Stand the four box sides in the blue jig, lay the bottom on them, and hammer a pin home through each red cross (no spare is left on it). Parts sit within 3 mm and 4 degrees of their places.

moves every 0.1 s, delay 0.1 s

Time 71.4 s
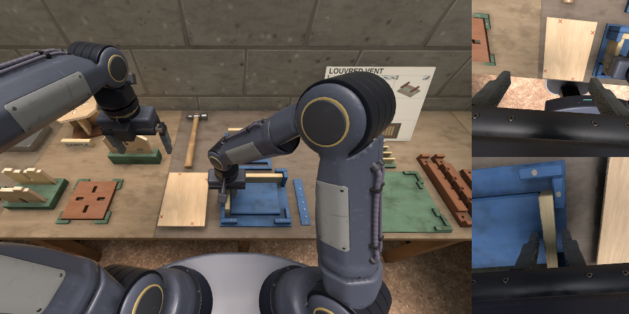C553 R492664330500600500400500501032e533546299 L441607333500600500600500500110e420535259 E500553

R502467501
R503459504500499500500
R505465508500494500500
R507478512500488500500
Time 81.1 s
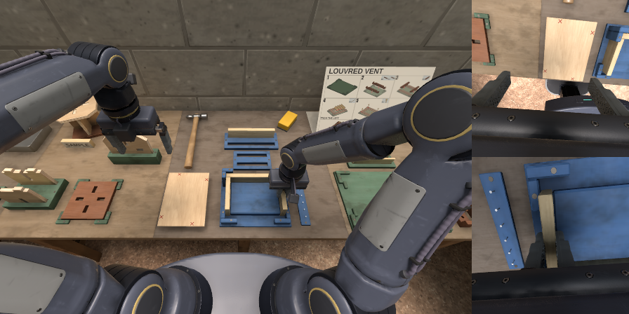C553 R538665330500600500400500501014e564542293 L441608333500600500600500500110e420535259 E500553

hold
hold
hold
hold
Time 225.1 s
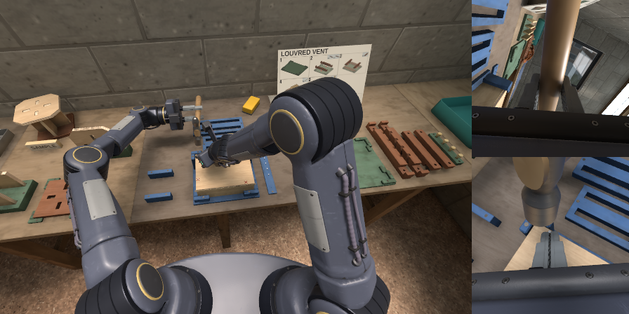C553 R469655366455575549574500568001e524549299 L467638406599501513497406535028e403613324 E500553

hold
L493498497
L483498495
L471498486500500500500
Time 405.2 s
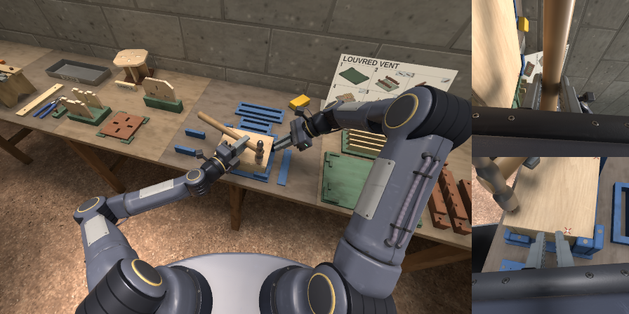C553 R536652373429571504505500600013e577561311 L509641372569497573496400500023e398652309 E500553

L528464486490501491500e522483528
L469546510514500515500e472518466
L446572520521499521500e457532445
L493504499501500500500e497503495
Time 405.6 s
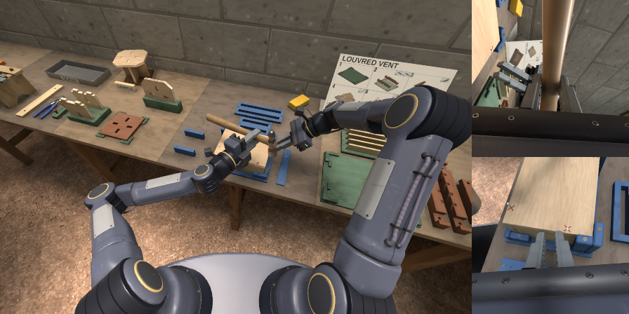C553 R536653373429570504505500600013e576561311 L511639371569499573496400502023e394653306 E500553

L548429479479501479500e543472551
L539447482486501487500
L483529504509500510500
L444578522523499522500
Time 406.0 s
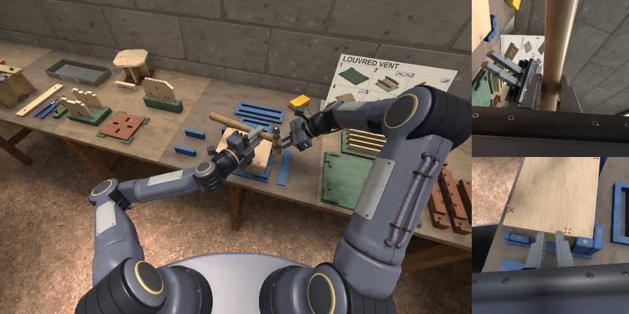C553 R535653373429570504505500600013e575561311 L519627367569499572484402514023e399648314 E500553

L480523505506500506500
L539440482482500481500e536477543
L548435479482501483500e539472549
L494514500503500505500e492507490
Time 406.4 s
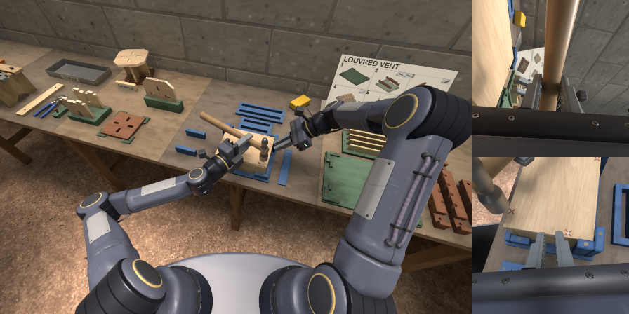C553 R536653373429571504505500600013e576561311 L519626367569498572482403514023e405646318 E500553

L447575520522499522500e457533444
L471537509510500510500e477517471
L530453486486501485500
L554427477480501481500
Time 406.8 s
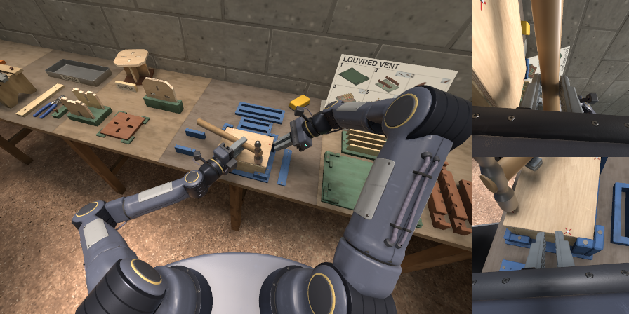C553 R536652373429571504505500600013e577561311 L511639371569498572494400503023e400650312 E500553

L509493494498500499500
L453567517520500520500e461529449
L462550512514500514500e470523461
L519468489490500490500e517487523
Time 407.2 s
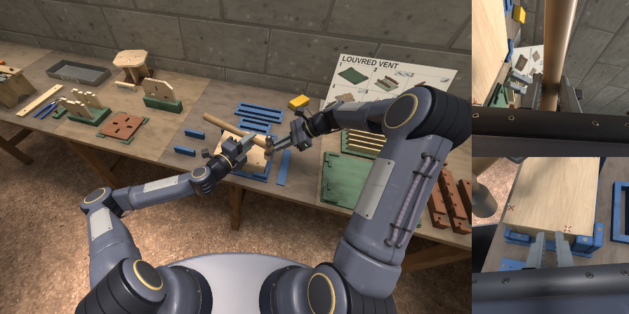C553 R536653373429571504505500600013e576561311 L508643372569498573499400499024e394654305 E500553

L556422476478501478500e548467559
L521475489494501495500e514488519
L463556513517499518500
L453563517518499518500
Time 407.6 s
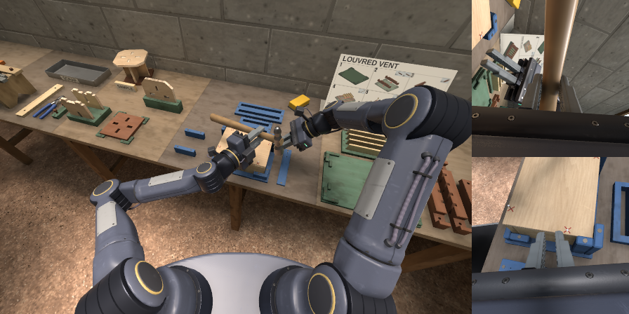C553 R535653373429570504505500600013e575561311 L516631369569499573488401511022e397651310 E500553

L505488494496500496500
L554423477478501478500
L530461485490501490500e523483529
L472543509513500514500e475520468
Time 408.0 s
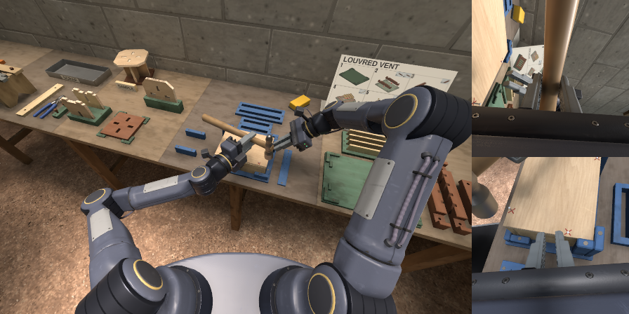C553 R536653373429571504505500600013e576561311 L521624366569499572480403517022e404646318 E500553

L447573520521500521500e458533445
L495502499500501500500e497501497
L549429479479501478500
L539449481486501487500
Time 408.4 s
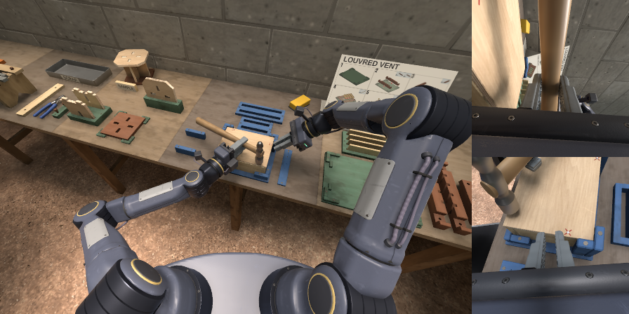C553 R536653373429571504505500600013e577561311 L514635370569499572490401507022e402648315 E500553

L483529504509500509500
L445576521523499522500
L483520504505500505500
L540439482482501481500e535479542
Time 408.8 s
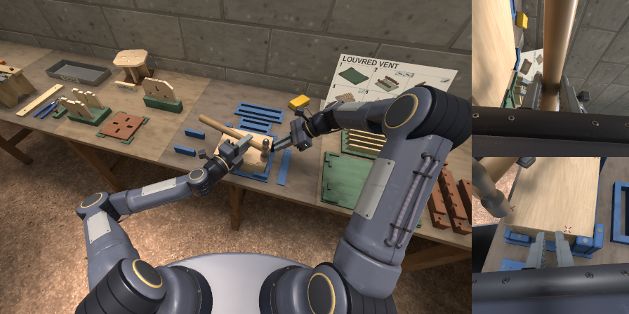C553 R536653373429571504505500600013e576561311 L508643372568497573498400498024e395653306 E500553

L560416473477502478500e554467560
L536449481485501486500e538483534
Le513495510
L499497498500500498500
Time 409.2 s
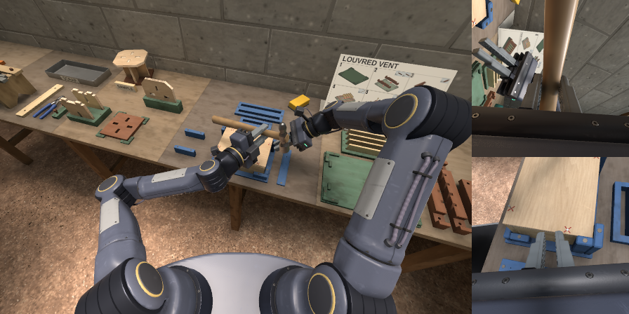C553 R535653373429570504505500600013e575561311 L524620365569500573476406523022e409644322 E500553

hold
hold
L496499496500502500500
L488507497502503502500
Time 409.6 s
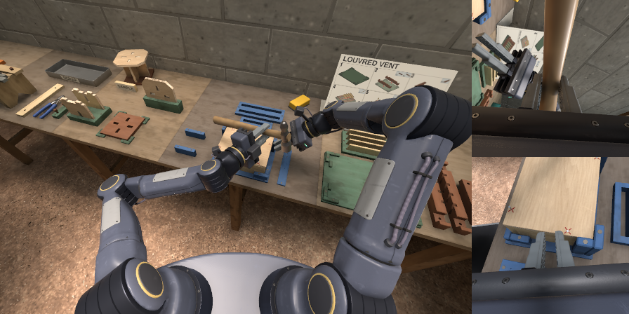C553 R536653373429571504505500600013e576561311 L524620365569499572476406523022e409644322 E500553

L463544513514502514500
L439586531527500526500
L456564521518500518500
L514479489492500493500e512493515
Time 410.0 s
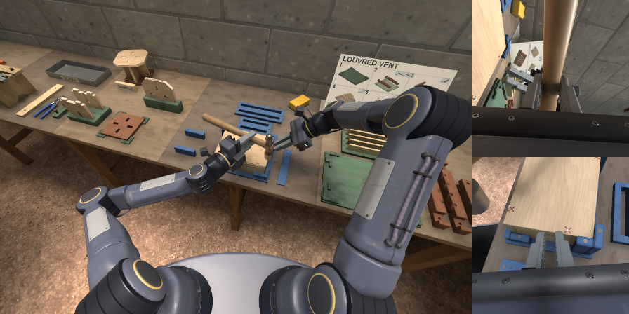C553 R536653373429571504505500600013e576561311 L507642372571499571499400499023e392653303 E500553

L553425471477500479500e542467556
L520476488494501495500e512487519
L463558519519501518500e471525458
L458557519517500516500
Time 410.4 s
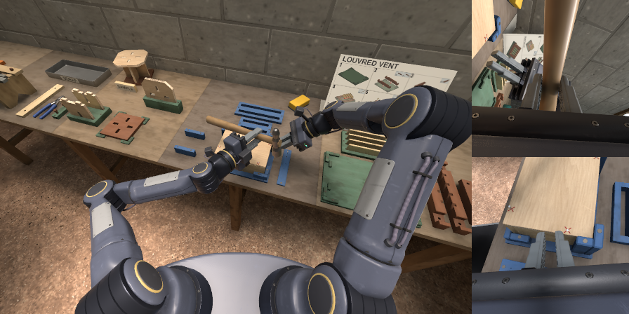C553 R535653373429570504505500600013e575561311 L514633369571500571490401509022e393650308 E500553

L513475489492500492500
L552425471477500479500
L519477488494501494500
L461559519519501518500e470529456
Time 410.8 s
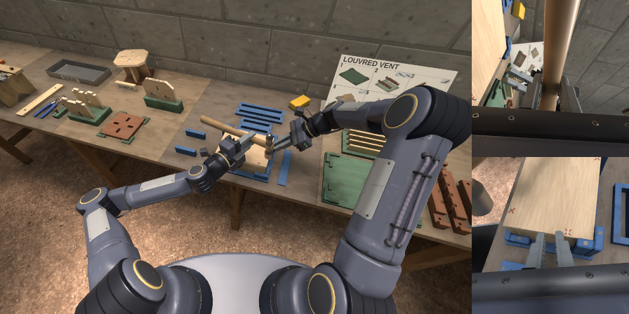C553 R535653373429570504505500600013e575561311 L519625366571500570483403517022e400645315 E500553

L459557519517500516500e471530457
L512477490493500492500e511492515
L552426471478501479500e540466555
L518478488494501495500e510488516
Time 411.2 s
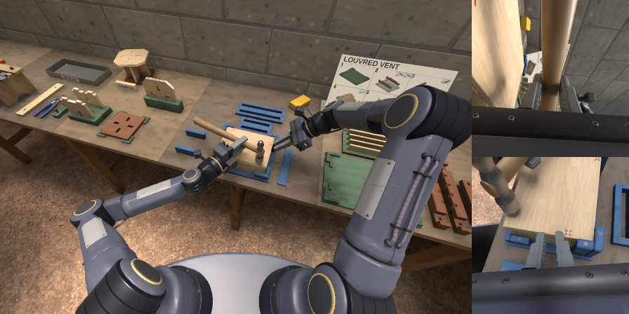C553 R536653373429571504505500600013e576561311 L514632369571499571488401510022e401646315 E500553

L462558518518500518500e471526458
L458558520517500516500e470527457
L511480491493501493500
L551425471478501479500
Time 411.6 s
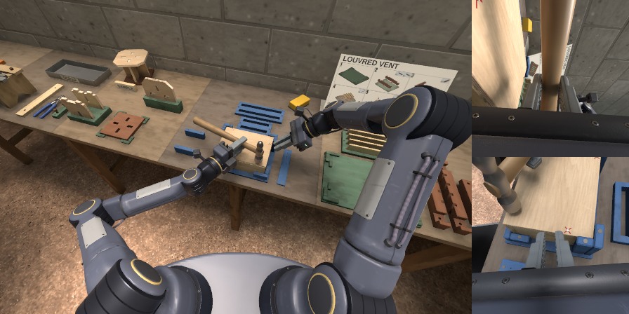C553 R536652373429571503505500600013e577561311 L508642372571499571497400502023e396650308 E500553

L518478488494501495500
L460561520520500518500
L456560521518500516500
L510480490493500493500e510496512
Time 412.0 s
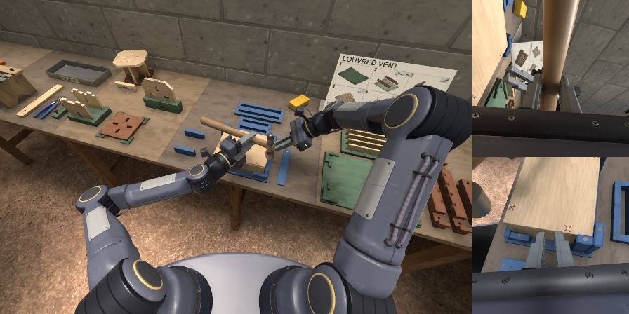C553 R536653373429571504505500600013e576561311 L507643372571499571499400500023e392652304 E500553

L551425471478500479500e541471553
L518480489495501495500e511491515
L460561521520500518500e469527455
L457558520517500516500e470527457
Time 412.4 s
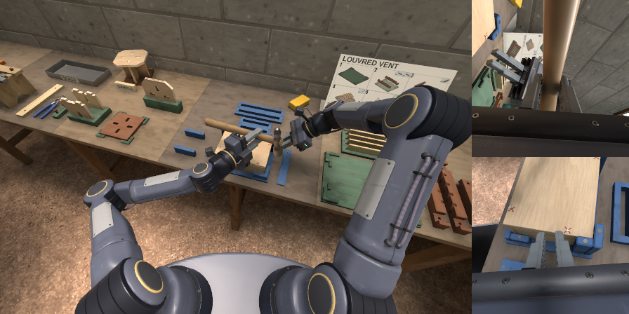C553 R535653373429570504505500600013e575561311 L514633369571499571489401510022e394650308 E500553

L512477489492501493500e509492514
L551426471478501480500
L518479488495501495500
L462559519519500517500
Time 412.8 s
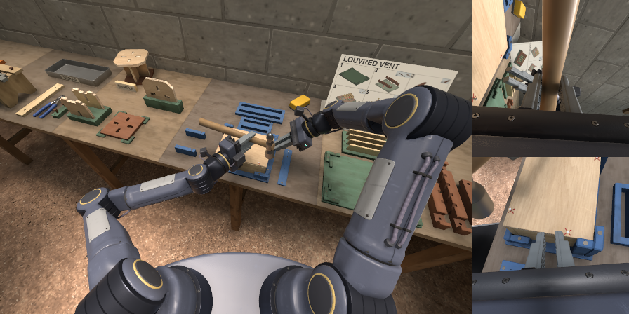C553 R535653373429570504505500600013e576561311 L519626365571499570483403517022e400646315 E500553

L457558520517500516500
L511478490492500493500e509492514
L551426472478500479500
L518479488494501495500
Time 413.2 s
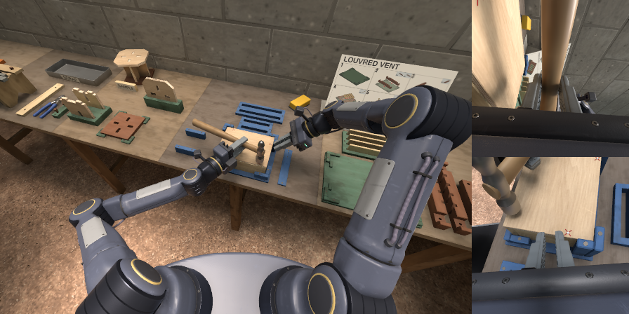C553 R536653373429571504505500600013e577561311 L515632368571499571487401511022e401646315 E500553

L460561520520500518500
L457558520518500516500
L512477490492501493500e510492514
L556418469475501477500e545465559
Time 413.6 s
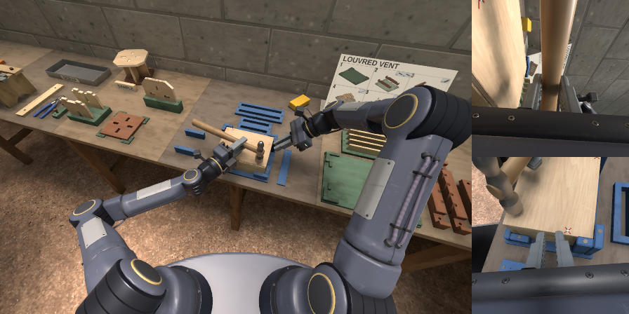C553 R536653373429571504505500600013e577561311 L508642372571499571497400501023e396650308 E500553

L548432471480501481500e542472548
L519471486e520492518
Le502503500
hold
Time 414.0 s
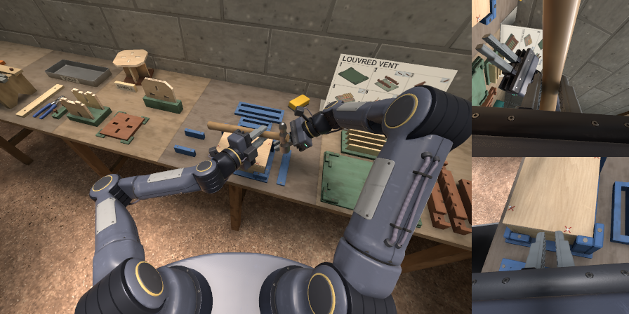C553 R536653373429570504505500600013e576561311 L522621363571500570477406523022e406643320 E500553

L499499499
L497499497502503499500
L489507498506505502500
L464546515518503513500
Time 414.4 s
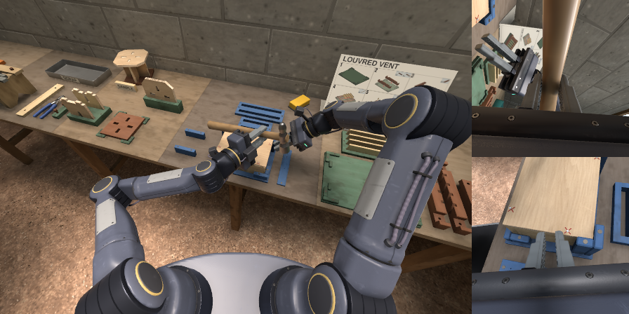C553 R536653373429571504505500600013e576561311 L521621363573498568477405522022e402644318 E500553

L439589532530500525500
L463556518516499515500
L519469486489500491500e513486522
L549430471478501482500
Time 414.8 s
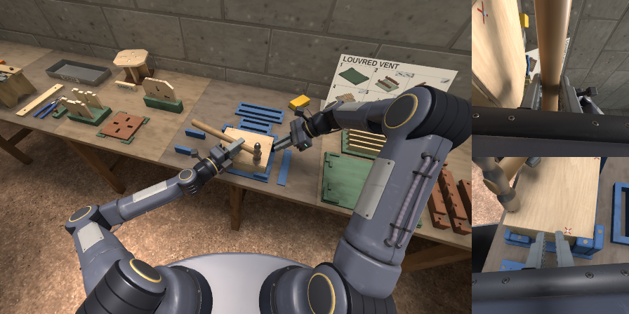C553 R536653373429571504505500600013e577561311 L507642371574495567495400499023e394652306 E500553

L508495494499501501500
L455570525521498520500
L472537513510499510500
L530450480484501486500e520477535
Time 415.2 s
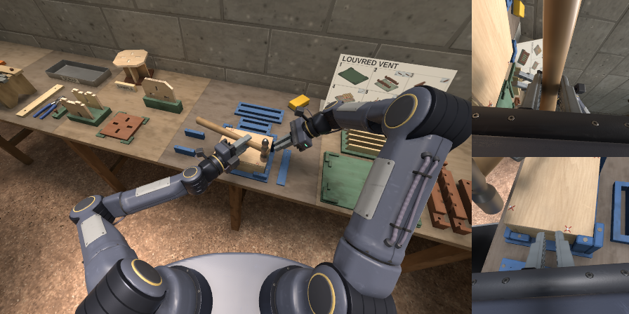C553 R536653373429571504505500600013e576561311 L505645372574496567499400495025e391655301 E500553

L545436473482501485500e525466549
L496513500504500504500e495507491
L453570524522499519500e473538447
L482522507506500505500
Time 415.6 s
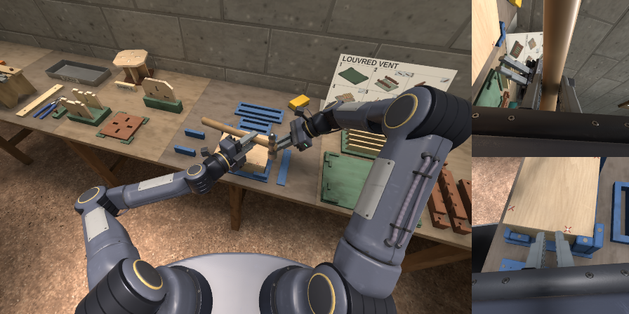C553 R535653373429570504505500600013e575561311 L509639369574497567495400502022e390654302 E500553

L541433474479501481500
L538448477485501488500
L484531506510500509500
L453570525522499518500
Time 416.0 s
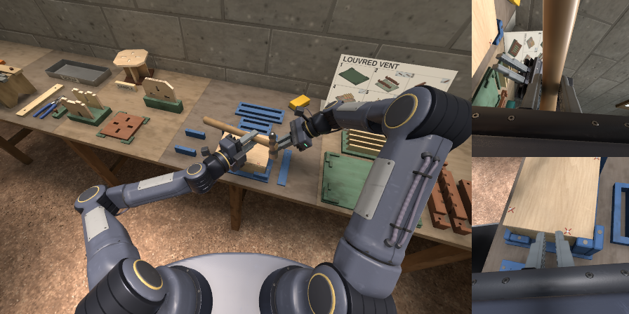C553 R535653374429570504505500600013e575561311 L514630366574497567487401510022e393649308 E500553

L493504500501501500500e497503495
L546428472477501480500e531466552
L530461481488501492500e514475532
L472548513515500514500e482524465
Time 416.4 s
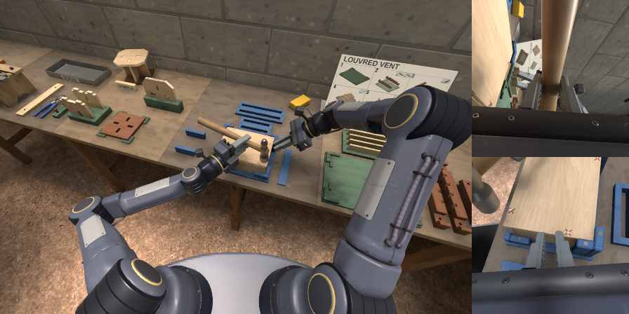C553 R536653373429571504505500600013e576561311 L517627364574497567483402514022e397646313 E500553

L456562522519500516500
L506485493495501495500
L549429472477501481500
L520477487494501496500
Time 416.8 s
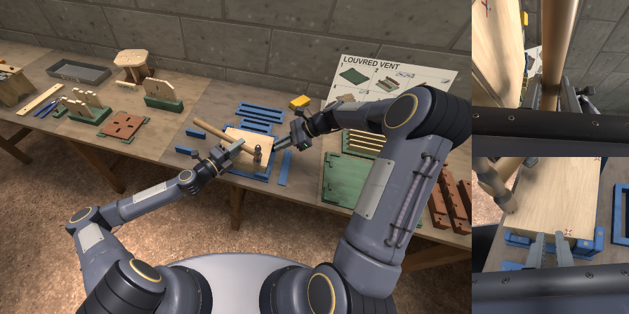C553 R536653373429571504505500600013e577561311 L512634367574496567488401507022e397646312 E500553

L461562520520499518500
L463550518515499513500
L518467486489501489500e514488521
L557415467474502478500e539459562
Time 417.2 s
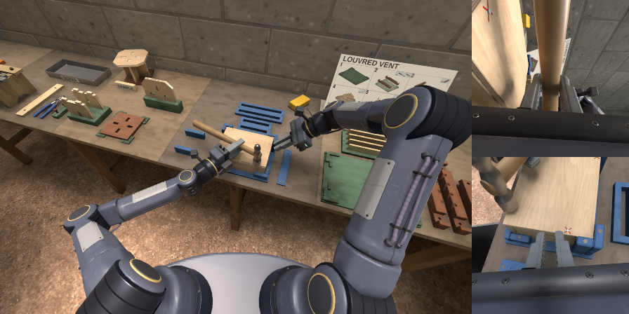C553 R536652373429571504505500600013e577561311 L507642370574496567495400499022e394650306 E500553

L543440472481502485500
L515477487494501494500
hold
L498498499
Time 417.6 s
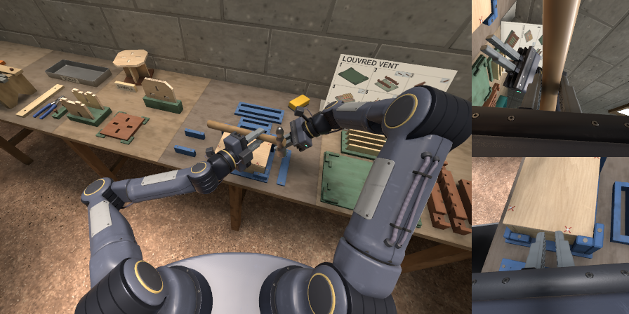C553 R536653373429571504505500600013e576561311 L520622362574497567478405521022e401643317 E500553

hold
L500498500499498500500
L491511507503497504500
L463553522517497516500
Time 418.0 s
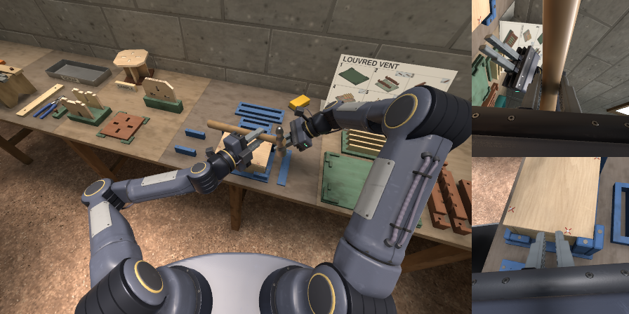C553 R536653373429571504505500600013e576561311 L520622362573498568478405520022e401643317 E500553

L439590534528498526500
L473539512511500510500
L531451481484500485500e522480535
L545436474480501485500
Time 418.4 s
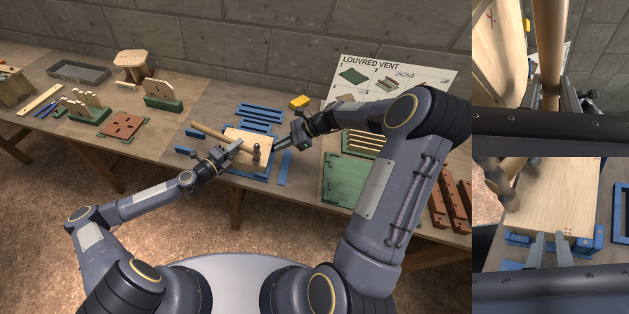C553 R536653373429571504505500600013e577561311 L508640370572496569494400501022e395649308 E500553

L496513499503501505500
L452571524522499520500
L481523507507500505500
L541433476480501480500e531472546
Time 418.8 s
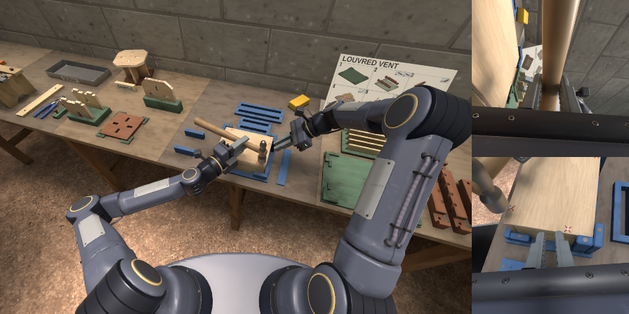C553 R536653373429571504505500600013e576561311 L504645372572497569500400496024e391653302 E500553

L539447478484501487500
L484531506509500510500
L452569524522499519500
L493504499501500500500
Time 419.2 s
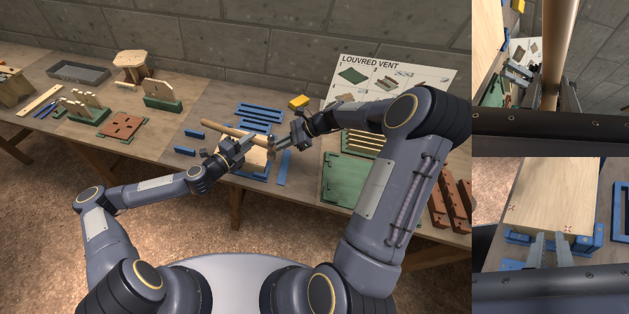C553 R535653373429570504505500600013e575561311 L507641370572499569497400501022e389652302 E500553

L547427472477501479500e534468552
L530461482489501491500e516478530
L473548513515500514500e481525465
L456563522519500517500
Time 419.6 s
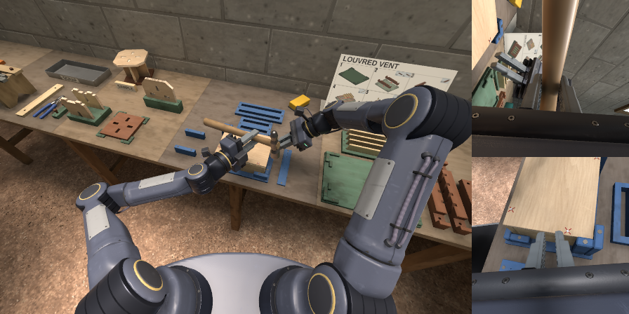C553 R535653373429570504505500600013e575561311 L513632367572499569489401509022e392649307 E500553

L506486493495501495500
L548427472478500480500
L519475487494501495500e510486518
L461562520519500518500e475535452
